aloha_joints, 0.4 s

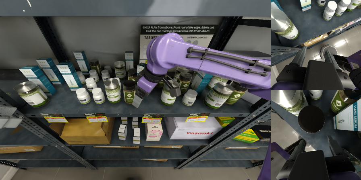R joints 132 34 85 106 -26 -99 48, 413 -27 1277, 16 23 -96, 83 -56 1, 79. L joints 118 108 116 124 -7 -135 44, 302 397 1301, 43 -30 -85, -57 -82 0, 65. Torso joints 826. Base. Head 0 40. Camera 135 0 1552, 77 0 -64, 0 -100 0
[2.059, 1.888, 2.026, 2.156, -0.121, -2.350, 0.766, 0.69, 2.299, 0.593, 1.488, 1.850, -0.456, -1.735, 0.833, 0.84, 0.826, 0.000, 0.000, 0.000, 0.000, 0.698]

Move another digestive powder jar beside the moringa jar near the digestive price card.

[2.060, 1.889, 2.024, 2.157, -0.123, -2.348, 0.762, 0.69, 2.241, 0.429, 1.484, 1.665, -0.472, -1.737, 0.757, 0.84, 0.826, 0.000, 0.000, 0.000, 0.000, 0.697]
